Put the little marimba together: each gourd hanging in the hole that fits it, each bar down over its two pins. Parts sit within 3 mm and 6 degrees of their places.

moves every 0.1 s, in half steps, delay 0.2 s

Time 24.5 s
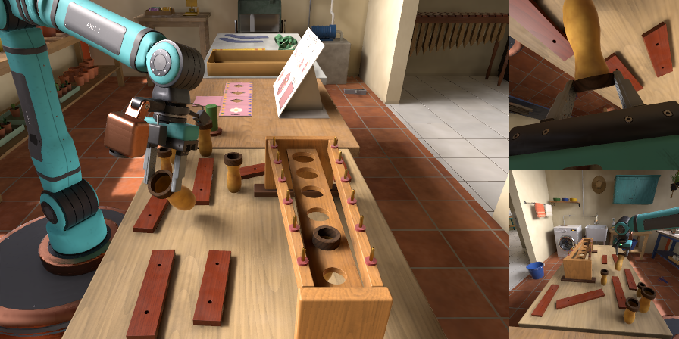C529 R453596407484592464592500460057

R506462501463466510500
R505462504461466508500
R509466506462466505500
R510476507461464504500
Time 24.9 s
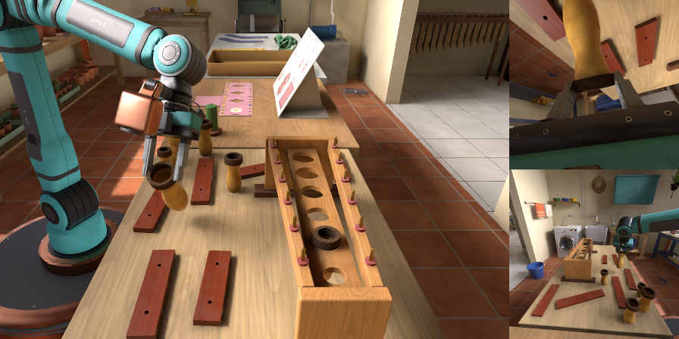C529 R454591406487582444597500478057

R511494509460464502500
R510510507460464499500
R510522503462464498500
R508526501466468498500
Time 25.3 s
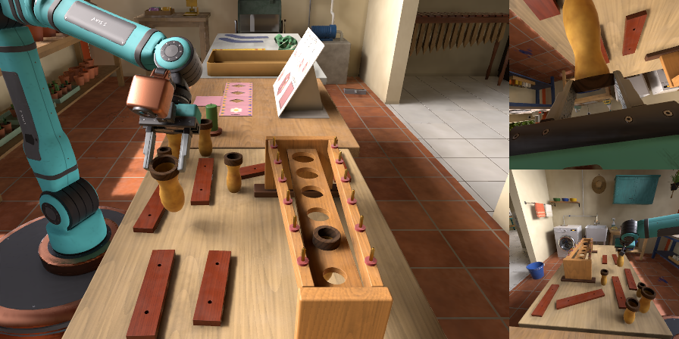C529 R455588407497568426600500496057

R506526501470472497500
R503528500478480496500
R501528502486486498500
R500520500492492499500
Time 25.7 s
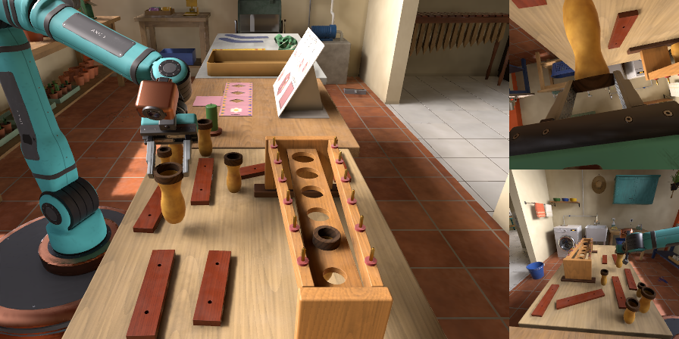C529 R457592407511553416599500513057

hold
hold
hold
hold
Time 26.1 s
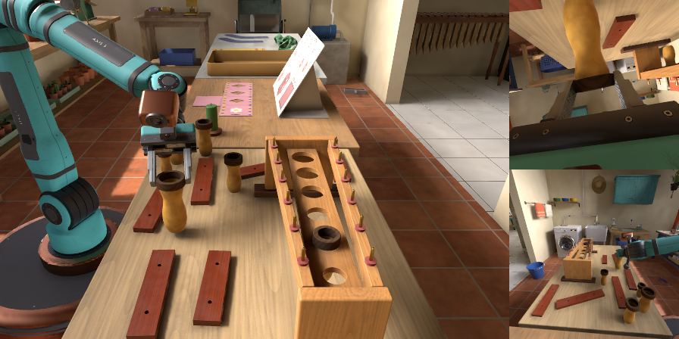C529 R457596407515549414598500517057

R498506501
R500512503
R500516503
R500514503
R498510501
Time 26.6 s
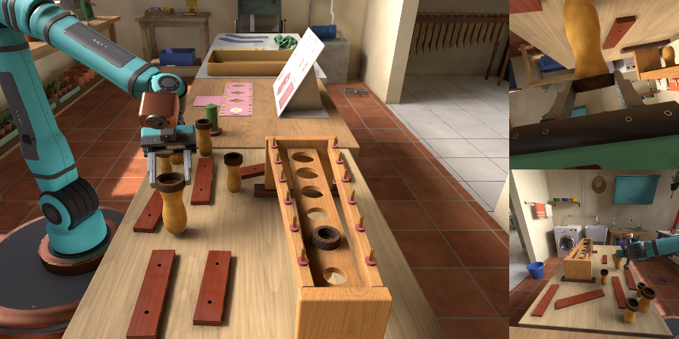C529 R457597407515549414598500517057

hold
hold
hold
R498500501500500500519
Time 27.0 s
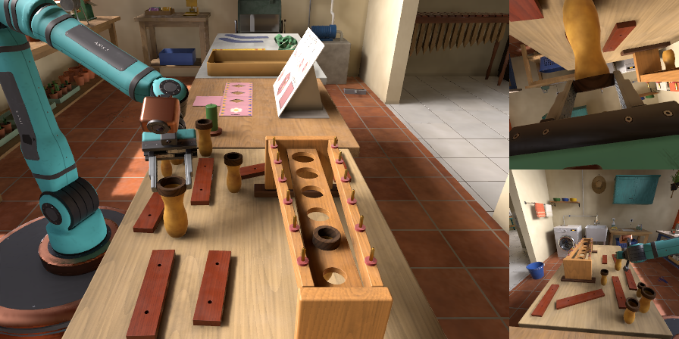C529 R457599407515549414598500517057

hold
hold
hold
R495492511
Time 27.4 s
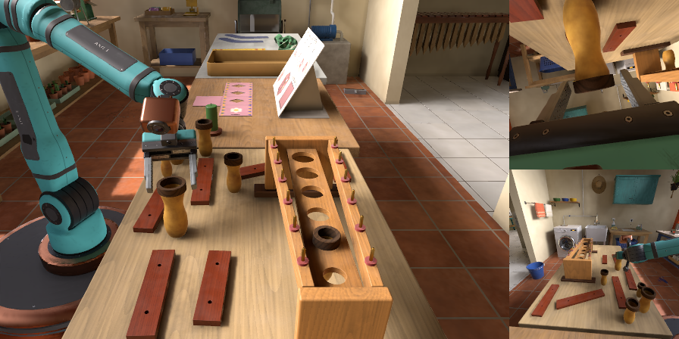C529 R457599407515549414598500517076

R492482526
R492474536506496501500
R492472533512488503500
R496472522521480505500
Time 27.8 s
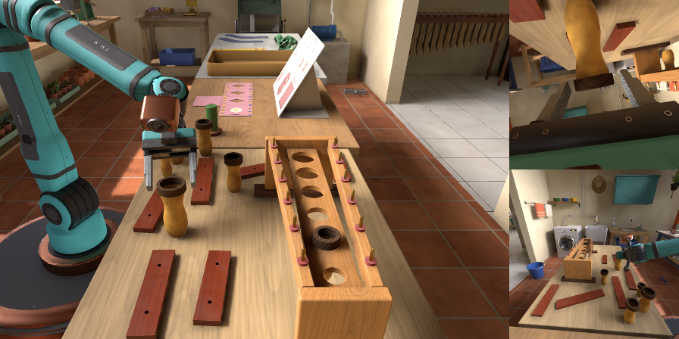C529 R457597410515549414598500518076

R497476512528474507500
R498478507531468509500
R498478504534466510500
R498478501534466512500
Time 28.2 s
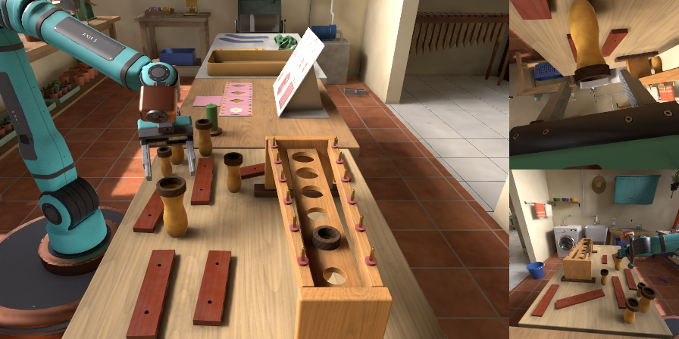C529 R456594413523560423596501529076

R498480501534466512500
R496480501533464515500
R496482501532464516500
R496482501530464518500
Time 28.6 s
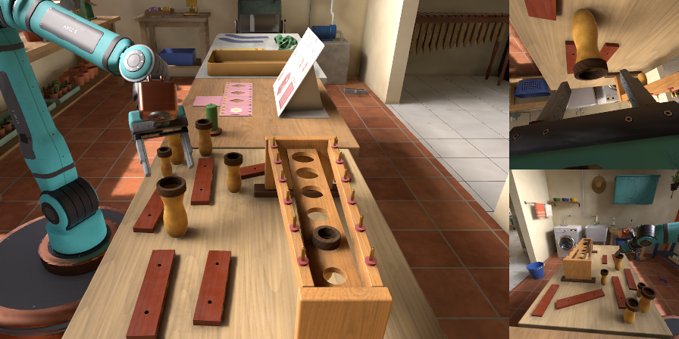C529 R456591413530574440589501546076

R496482501530464520500
R492482499528464522500
R490480497529464523500
R491482494526466523500
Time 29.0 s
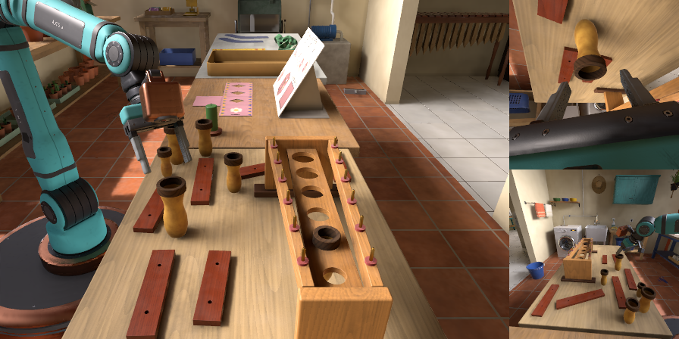C529 R455589413531586459579501562076

R491486491523470521500
R494496492517476517500
R497510492511484512500
R501516494
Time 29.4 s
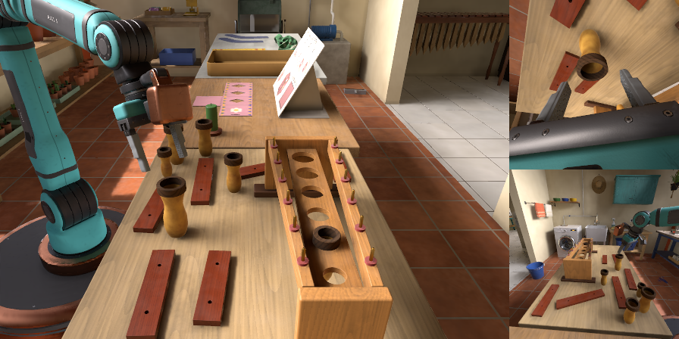C529 R454587412526593476567500574076

hold
hold
hold
hold
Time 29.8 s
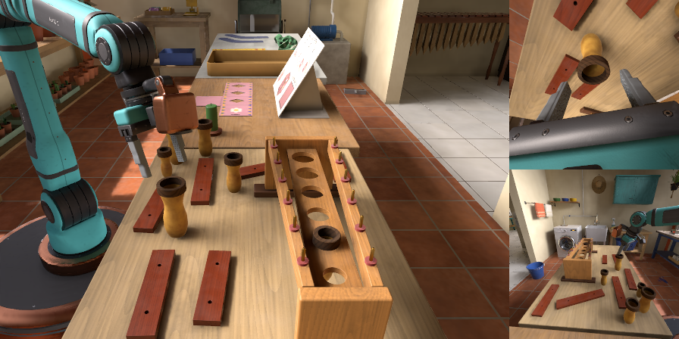C529 R455589411525595479564500577076

R500512497
R505528494
R509540491
R510544490
R509538491
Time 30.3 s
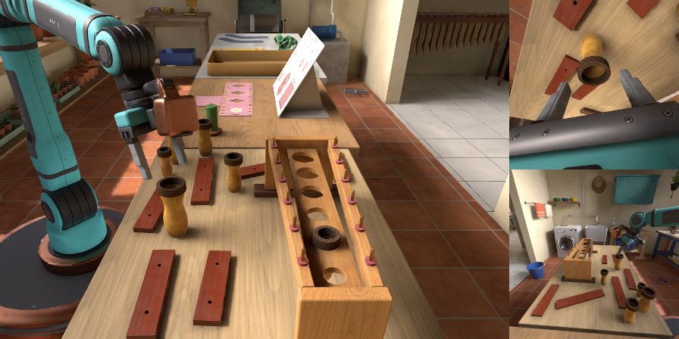C529 R455592410525595479564500577076

R505530494
hold
hold
hold
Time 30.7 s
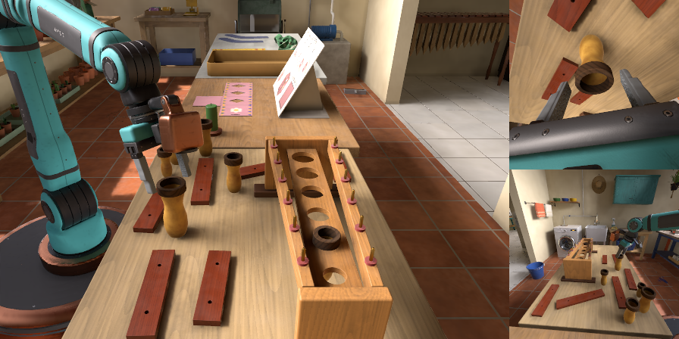C529 R457598409524595479564500577076

hold
R500498503500500500460
R500498503500500500460
R498498501500500500460
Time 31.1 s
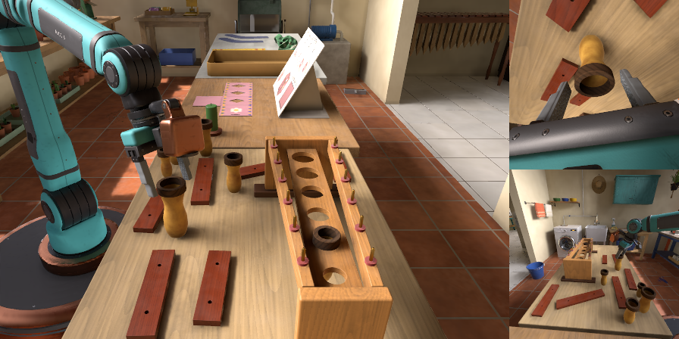C529 R457599408525595479564500576070

R498498501502500499490
R498494501502500499490
R498482501500500500490
R500462503
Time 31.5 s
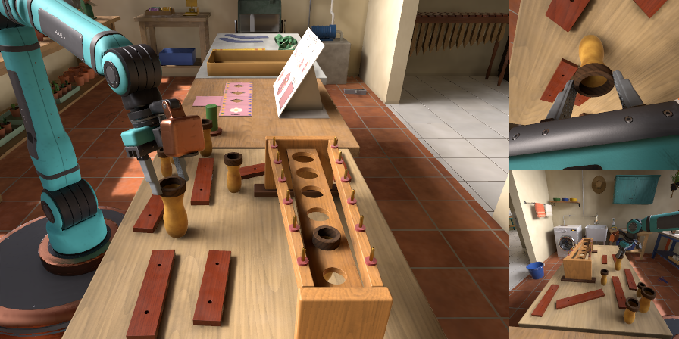C529 R457599408525595479564500576056

R509436506500502500500
R523414511500504500500
R543396518500506500500
R563386526500508500500
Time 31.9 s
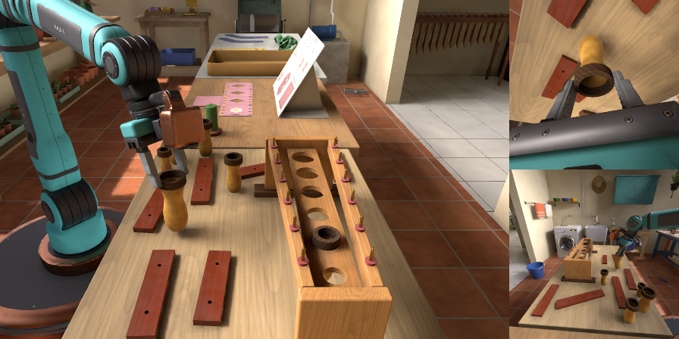C529 R458591409524595479565500576056

R578382532500510500500
R591386537500512500500
R599392541499512498500
R605396542499512498500
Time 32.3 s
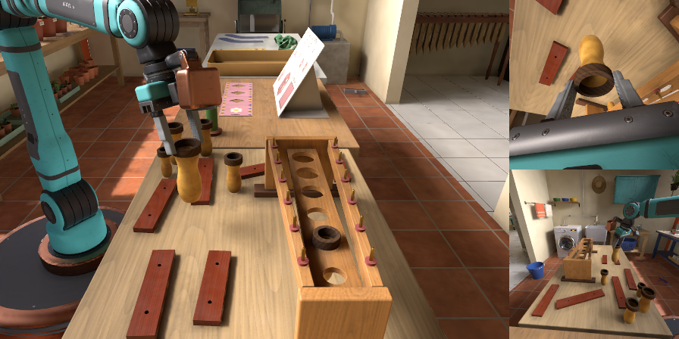C529 R469574413523595478569500573056

R609402544500514497500
R613408546502514499500
R619416547502514499500
R621422548500512500500
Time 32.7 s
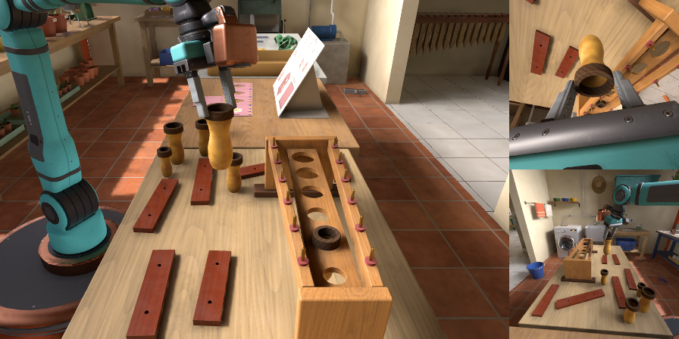C529 R486559419522595476574500568056

R625432550499512498500
R629444552499512498500
R632466555499512498500
R630492553502512499500
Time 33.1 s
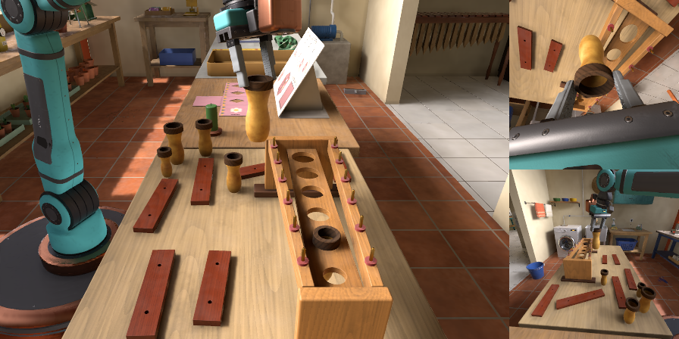C529 R505548426520595475578500562056

R606528544
R575556532502508499500
R541564519
R517556510
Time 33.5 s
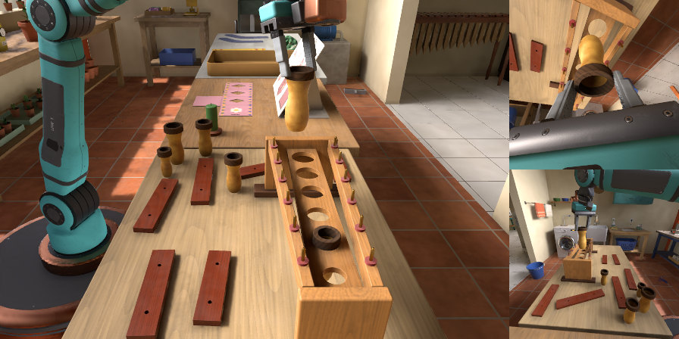C529 R523550433518595474581500558056

R506536505
R500518503
hold
R497500502
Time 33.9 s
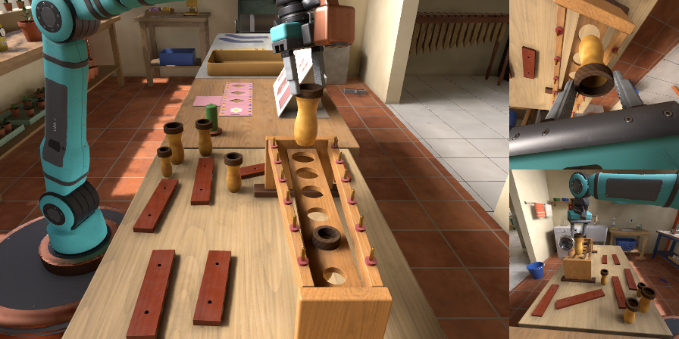C529 R526558434519595474582499557056

hold
hold
R497518502498500501500
R497540502
R497568502497500500500
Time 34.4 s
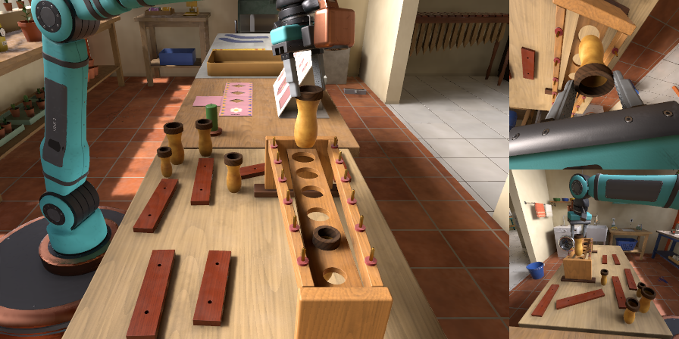C529 R526558434519595474582500557056

R498586501
R497598502
R497602502
R497604502
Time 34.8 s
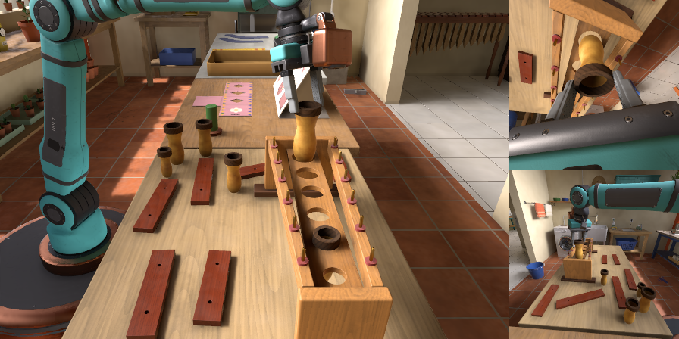C529 R526570434519594473582500557056

R497600502
R497586502
R497568502
R497546502
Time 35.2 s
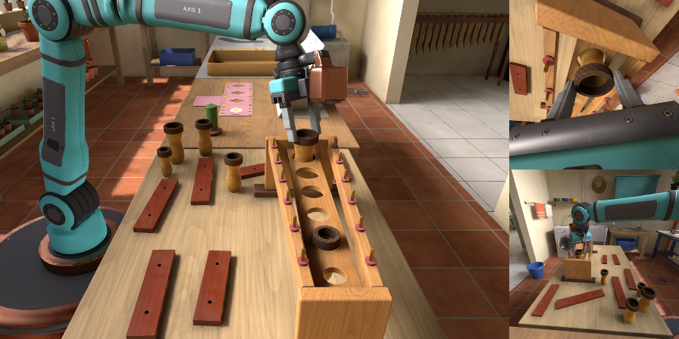C529 R526586434519594473582500557056

R498528501
R498514501
hold
hold
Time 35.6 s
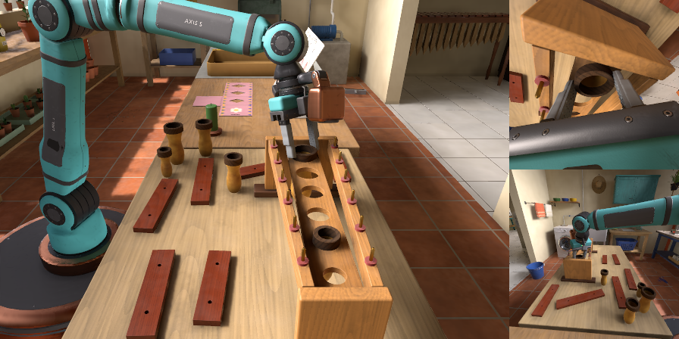C529 R526593434519594473582500557056

R498500501500500500510
hold
hold
hold
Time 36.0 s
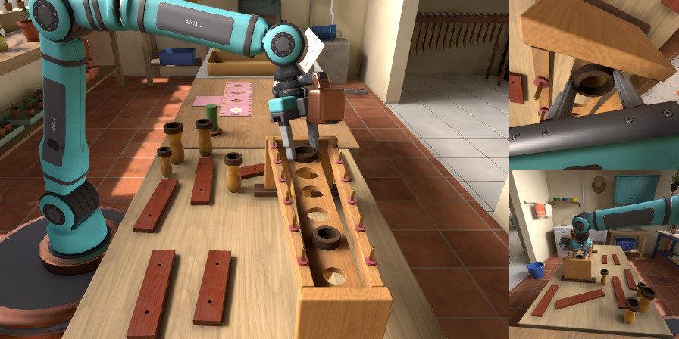C529 R526593434518594473582500557066

R497492502
R493476508
R489454515
R481424521500496500500
R470404530500490500500
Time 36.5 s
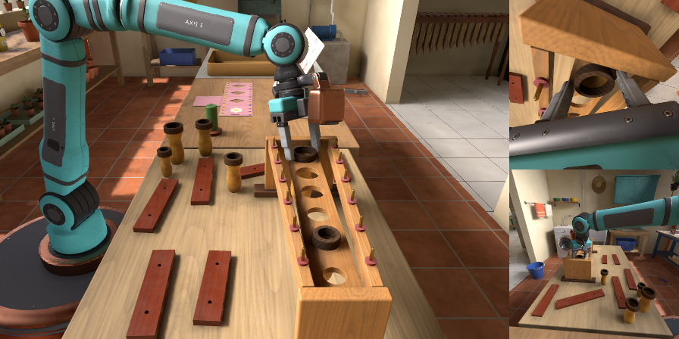C529 R525592434518594473582500557066

R448394540500482500500
R424396555500476500500
R402412569501470502500
R383432578501468502500
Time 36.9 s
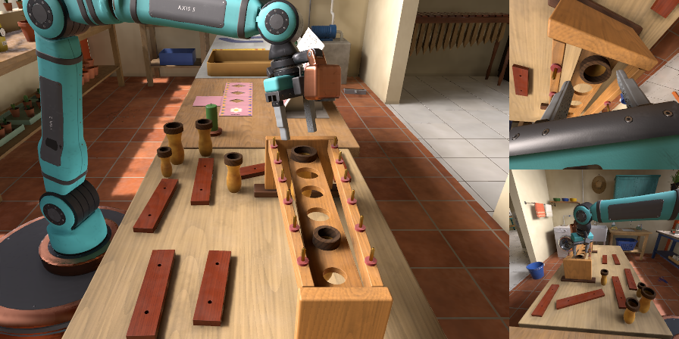C529 R521579439520594474579500562066

R374456582501466502500
R368476584501464502500
R364492585501462502500
R364504585501460502500
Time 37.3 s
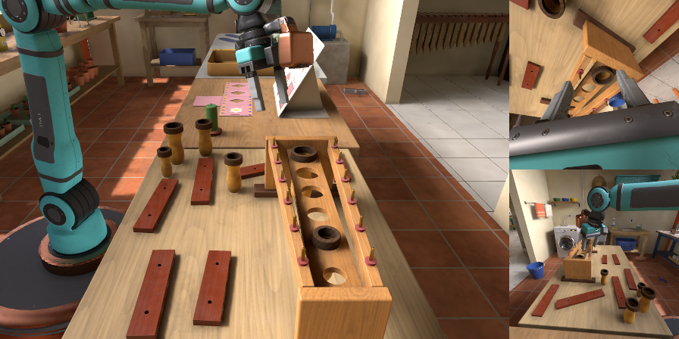C529 R504569450523595478567501574066

R364512585501460502500
R364520585503460500500
R364528582503462500500
R365534579501462502500
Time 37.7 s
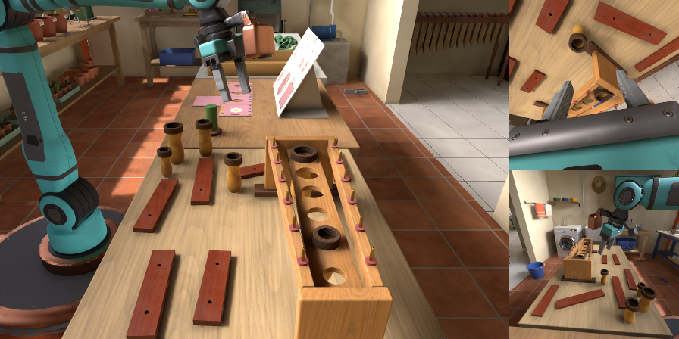C529 R483569463527595483550501586066

R366540578501464502500
R367546579501464502500
R369552578501466502500
R374558575501468502500
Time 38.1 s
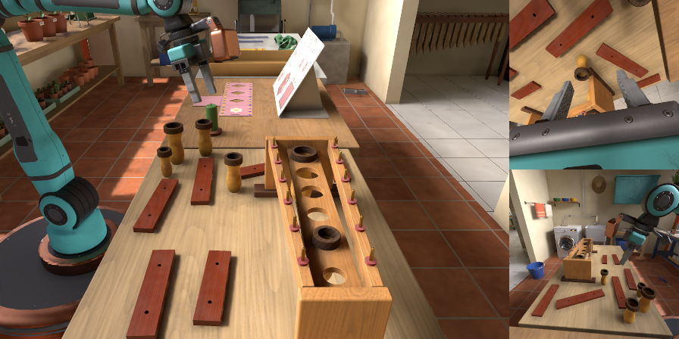C529 R463575476529595489532501595066

R387562565501474502500
R406562554501478502500
R438558538
R468550521
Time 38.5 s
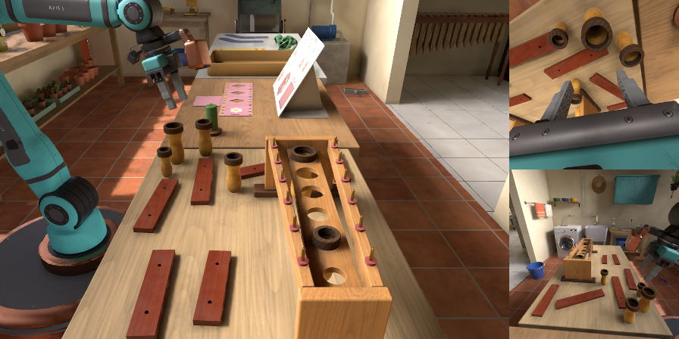C529 R444584487530595494516501599066

R490534510
hold
hold
hold
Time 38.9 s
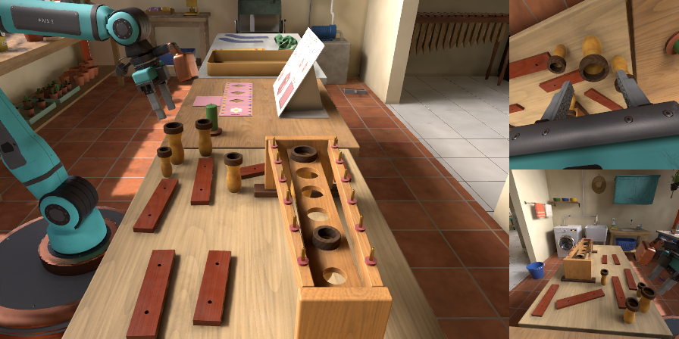C529 R439591491530595496512501599066

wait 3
R500498497
hold
R500500497
hold
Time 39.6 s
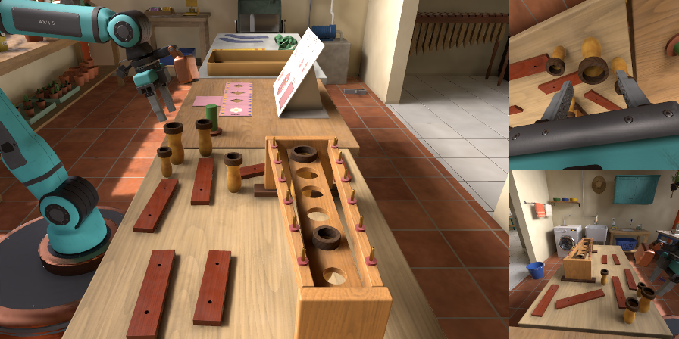C529 R439592491530595496512500599066

hold
R503514498502498499505
R508528497
R512540496
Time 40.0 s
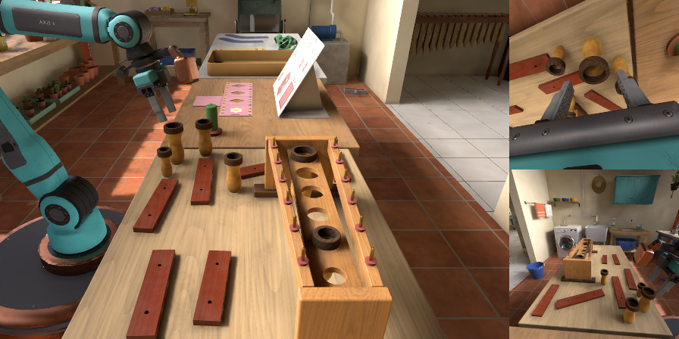C529 R439592490530595496512500599066

R513544498
R512538499
R509530499
R504516499
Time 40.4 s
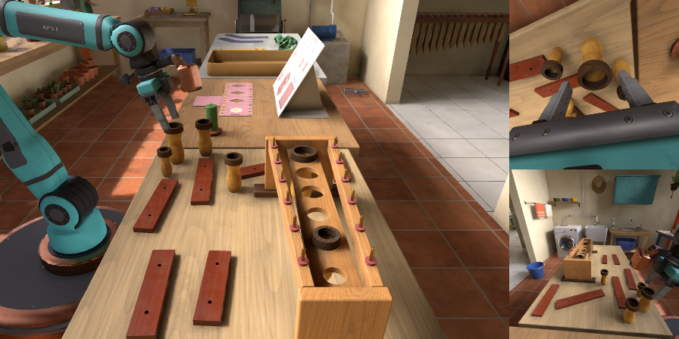C529 R441599490530595497511500599071

hold
hold
hold
R497500500500498500460
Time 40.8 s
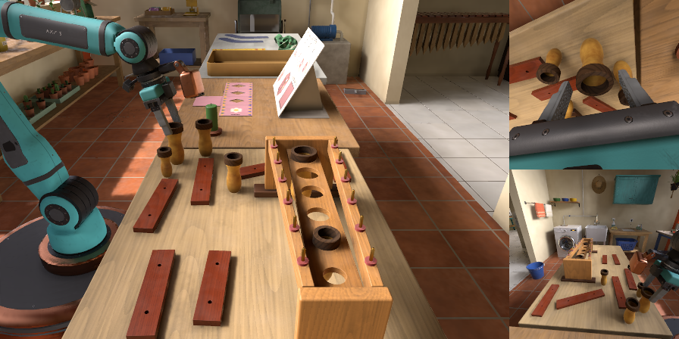C529 R442601490530595497511500599071

R497500500500498500460
R499500498500500500460
R500498500500500500490
R500496500500500500490
R500482500500500500490
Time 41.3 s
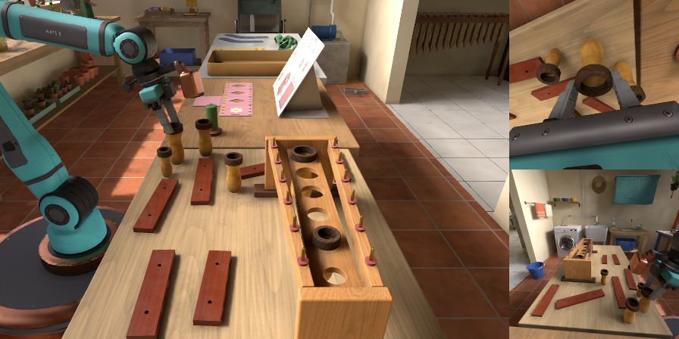C529 R442601490530595497510500599051

R502464496
R515440484500504500500
R535422467500506500500
R558412448500510500500
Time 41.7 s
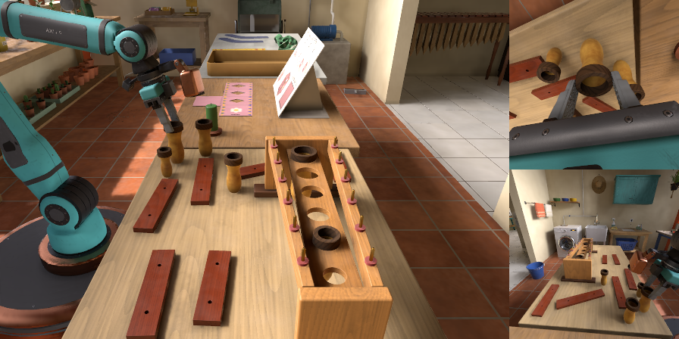C529 R442598490530595497510500599051

R579406432500512500500
R591406421500516500500
R598408414499518498500
R600412410499518498500
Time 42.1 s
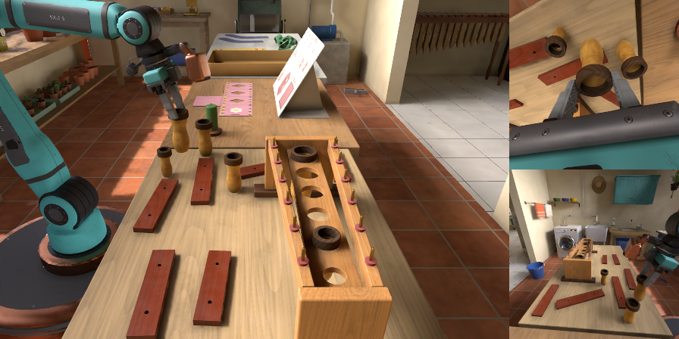C529 R451585482530595496515499599051

R603416407497518500500
R603422407497520500500
R607426405498520501500
R607428405500522500500
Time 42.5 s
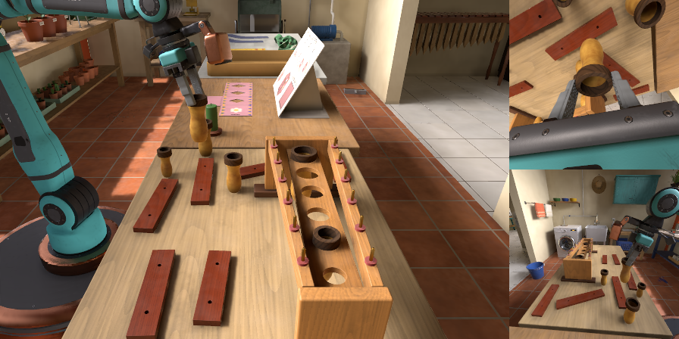C529 R466572468529595493525500597051

R608430404499522498500
R608434404499522498500
R610438403499520498500
R611444402499520498500
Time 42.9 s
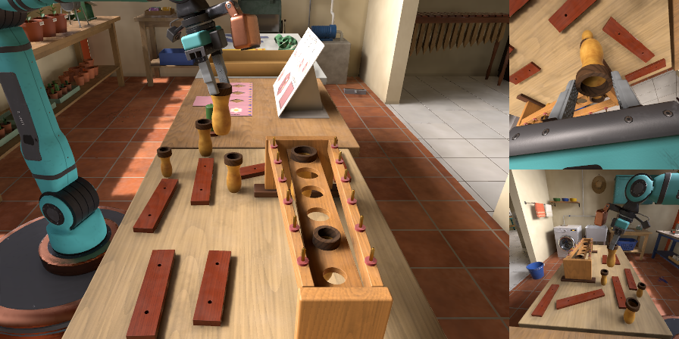C529 R483561454528595490536500593051

R613448400499520498500
R615456399499520498500
R616464398500518500500
R616480398500518500500
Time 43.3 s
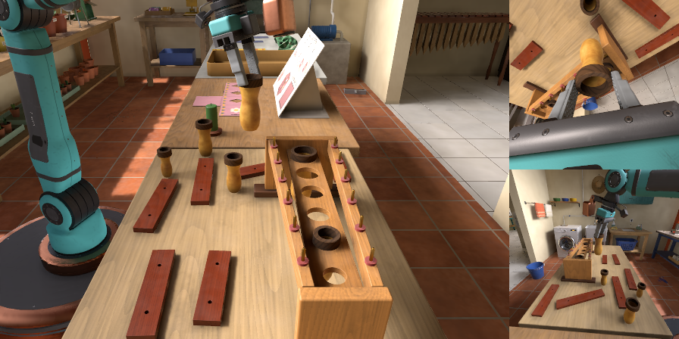C529 R500552438527595486546500589051

R614500402500516500500
R596528418497514500500
R573552437497512500500
R543560464
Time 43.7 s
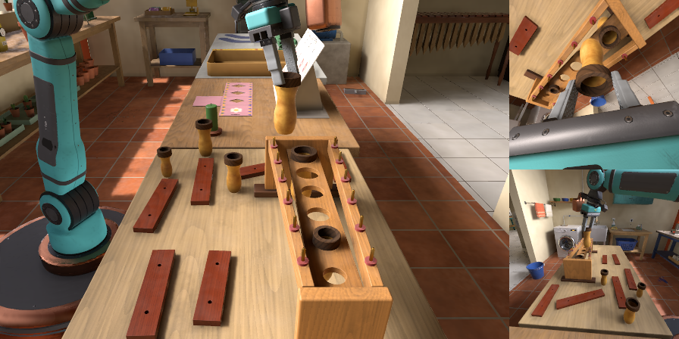C529 R518550423525595484554500584051

R520554483
R506536495
hold
R498504501
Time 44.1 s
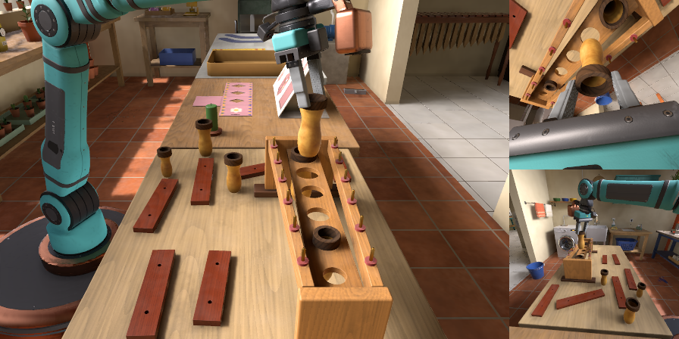C529 R526559416525595482557500582051

hold
hold
hold
hold
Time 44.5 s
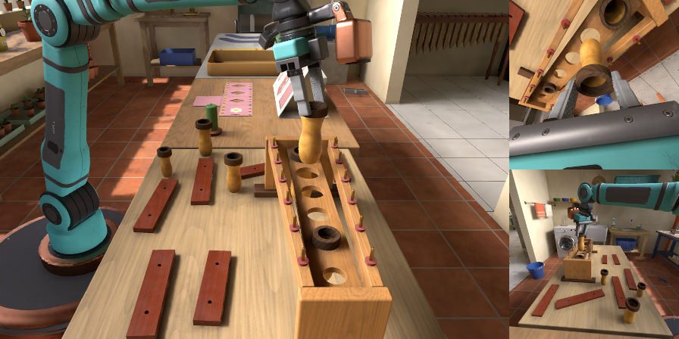C529 R526561416525595482557500582051

R497496502
R496496505
hold
hold
R497496502
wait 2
R497516502
R498540501502502499500
R498566501
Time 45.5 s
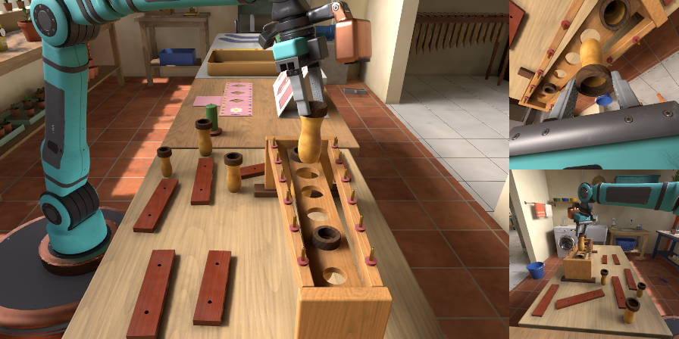C529 R526560416525595482557500582051

R498580501
R497588502
R497590502
R497592502
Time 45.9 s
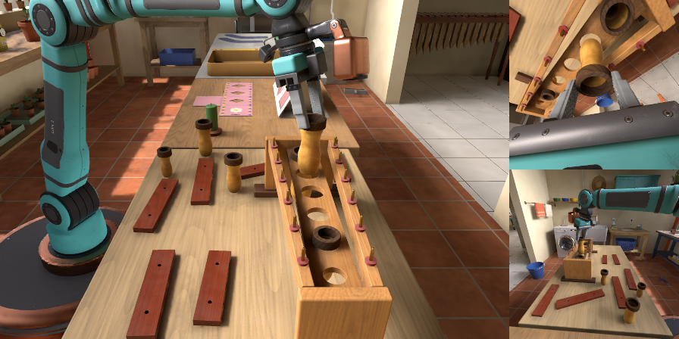C529 R526570416525595483558500582051

R498590501
R498578501
R497562502
R497544502
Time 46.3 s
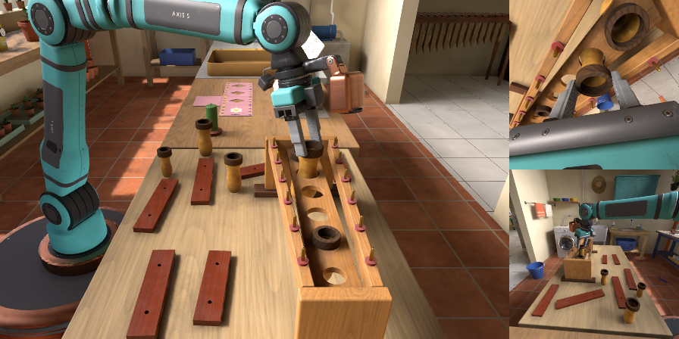C529 R526585416525595483558500582051

R497528502
R498514501
hold
hold
